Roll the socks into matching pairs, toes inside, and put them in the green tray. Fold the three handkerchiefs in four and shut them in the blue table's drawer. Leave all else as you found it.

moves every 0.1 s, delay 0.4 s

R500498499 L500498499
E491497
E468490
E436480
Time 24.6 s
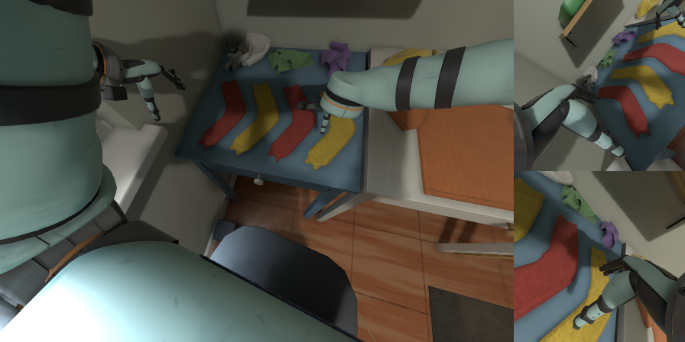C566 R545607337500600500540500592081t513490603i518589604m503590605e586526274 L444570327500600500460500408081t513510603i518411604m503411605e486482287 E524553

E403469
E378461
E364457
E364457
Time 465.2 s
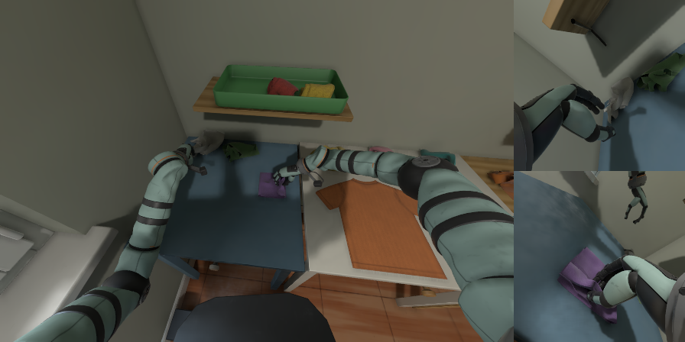C550 R530646357484599502402484512015t513526605i518554605m503554605e588566302 L443615362494593537517537409035t513484605i518437605m503437605e430616261 E497541

R509497498499500494500i500501500m500501500
R506496498500500496500t500499500i500501500
R505496498t500499500i500501500m500501500
R504493498500499501500i500501500
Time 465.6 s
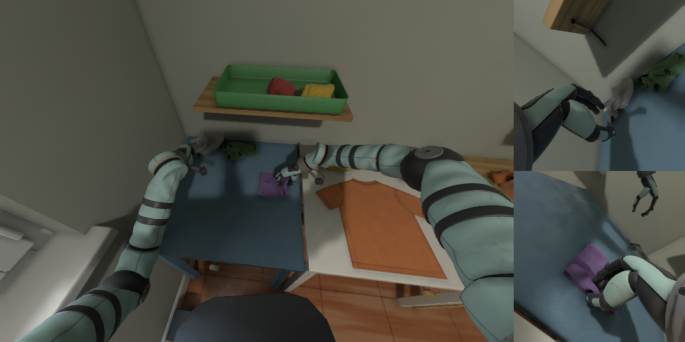C550 R534645356497600500401497512021t513523604i518556605m503556605e588560304 L443615362494593537517537409035t513484605i518437605m503437605e430616261 E497541

R503490498500499502500t500499500i500501500m500501500
R503489498500500503500
R503487499501500503500t500499500i500501500m500501500
R503487498501500503500
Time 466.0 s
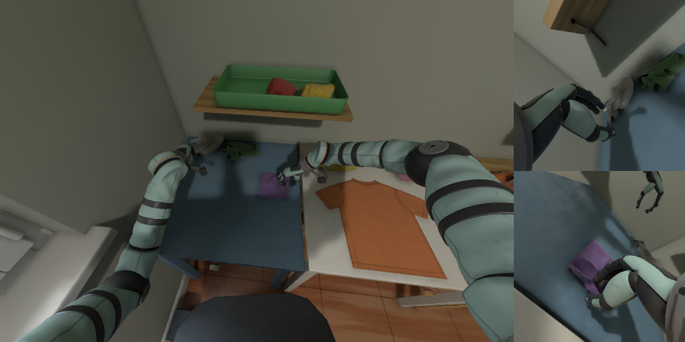C550 R537644356500600500401500512022t513522604i518557605m503557605e588558304 L443615362494593537517537409035t513484605i518437605m503437605e430616261 E497541

R503486499500500504500t500499500i500501500m500501500
R502487498500500504500
R502489499500500503500
R501492499500500502500
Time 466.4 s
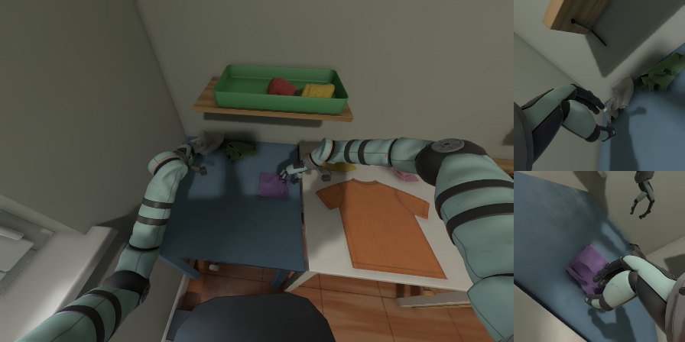C550 R538640356496600501401496512024t513521604i518558605m503558605e591556303 L443615362494593537517537409035t513484605i518437605m503437605e430616261 E497541

R501494499
R500496499500500501500
hold
hold
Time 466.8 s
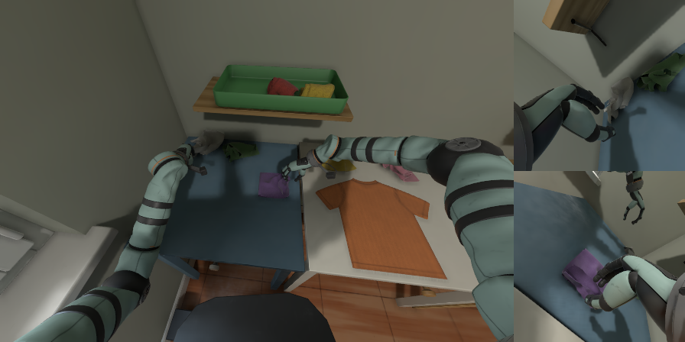C550 R539635356491600501401491512026t512521604i518558605m503558605e595554301 L443615362494593537517537409035t513484605i518437605m503437605e430616261 E497541

R498499498
R495499498t500501500i500498500m500498500
R490499499500500499500t500504500m500499500
R487499499t500502500m500498500
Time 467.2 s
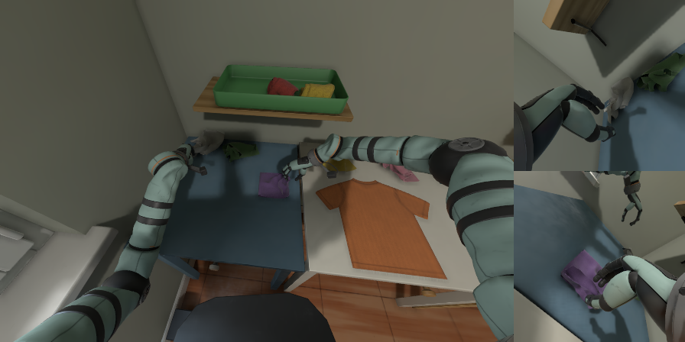C550 R539635356490599501401490512026t512521604i518558605m503558605e596554301 L443615362494593537517537409035t513484605i518437605m503437605e430616261 E497541

R484499498500500499500t500502500i500499500
R482500498500500498500t501506499i500496499m500497499
R481500499t500503500i500496500m500496500
R481500499500500498500i500498500m500499500
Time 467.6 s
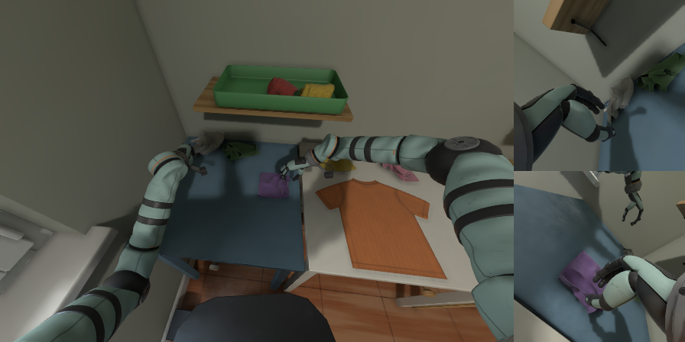C550 R535635356491600500401491512022t513523604i518557605m503557605e593554302 L443615362494593537517537409035t513484605i518437605m503437605e430616261 E497541

R482501499500500498500t500499501m500499501
R483501499500500498500t500499500
R486501499500500498500t500504499i500497499m500498499
R489502499500500497500t500502500i500498500m500497500
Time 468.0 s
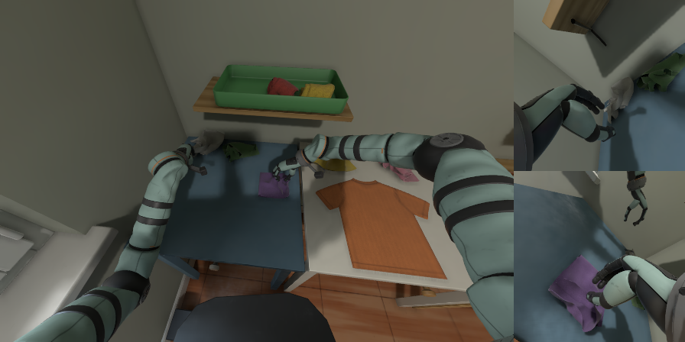C550 R527636356493600500401493512015t513526604i518553605m503554605e588554305 L443615362494593537517537409035t513484605i518437605m503437605e430616261 E497541

R492505499500500495500t500502500i500499500m500499500
R495507499500500494500t500505499i500498500m500498500
R496510499499500491500t500499500i500499500m500499500
R496514499499500489500t500503499i500498499m500498499
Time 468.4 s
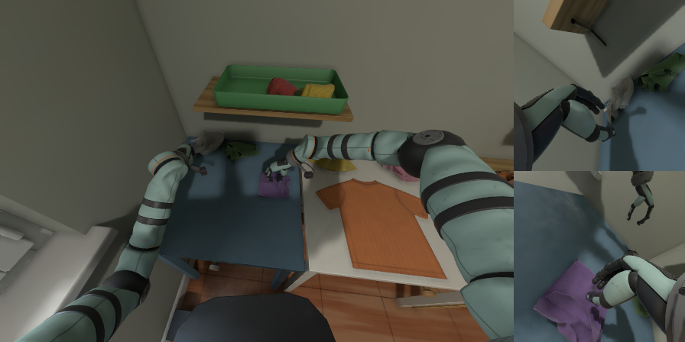C550 R521637356497600500401497512012t513528604i518552605m503553605e582554306 L443615362494593537517537409035t513484605i518437605m503437605e430616261 E497541

R496513499499500489500t500499501i500500501m500499500
R497511499500500490500t500501500i500499500
R498507499500500494500t500505498i500497499m500498499
R500502499t500497500i500501500m500501500
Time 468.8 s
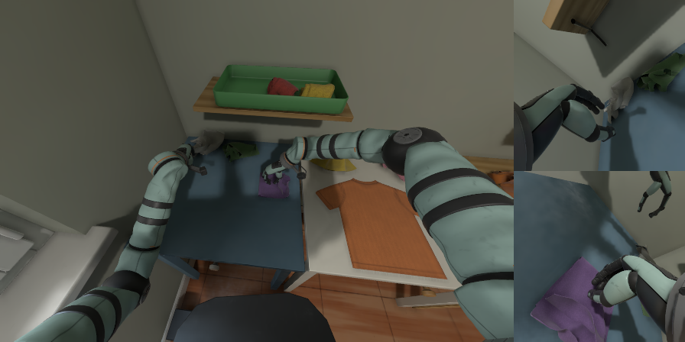C550 R519643356510600498401510511010t513529604i518551605m503551605e573554308 L443615362494593537517537409035t513484605i518437605m503437605e430616261 E497541

R502500499501500501500
R503500498501500503500t500492502i500506501m500505501
R504499498500500505500t500495501
R504499498500500506500i500505500m500504500
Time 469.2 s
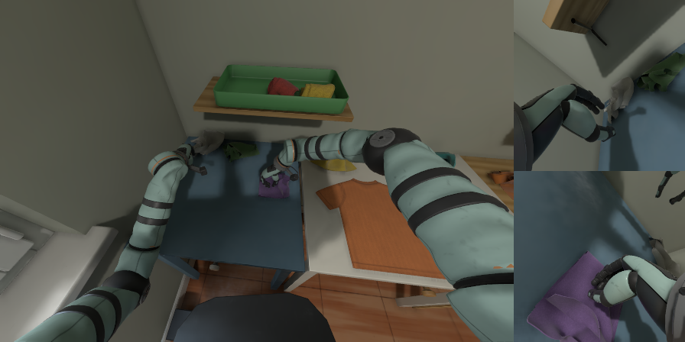C550 R519647356519598497402519511005t513532603i518549604m503550604e567555309 L443615362494593537517537409035t513484605i518437605m503437605e430616261 E497541

R504500498501500507500t500496500i500507500m500506500
R505500498501500507500t500498500m500504500
R505499498501500505500t500494500i500510501m500508501
R504499498501500504500t500497500i500507501m500505501
